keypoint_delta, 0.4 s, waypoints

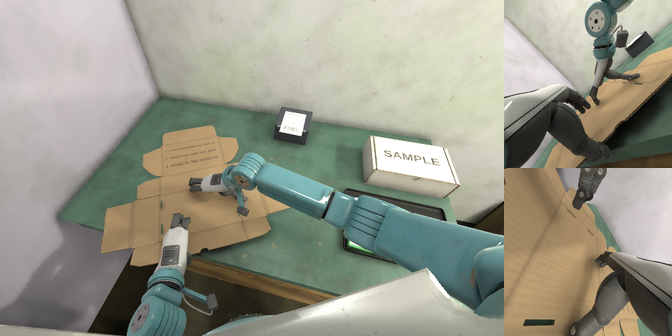R -105 619 376, 3 97 22, -98 -1 22, 96, tips 15 -37 105, 20 130 106, 3 130 108. L -166 568 219, -7 86 50, 12 51 -85, 75, tips 15 1 124, 21 -89 126, 4 -90 125. Base. Head -15 52. Camera 615, 0 79 62, 100 0 0

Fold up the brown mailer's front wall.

R501510500503499498502502497t501506505i501494505m501499501 L477462558499497487483527465t500490501m500499500 B500500500
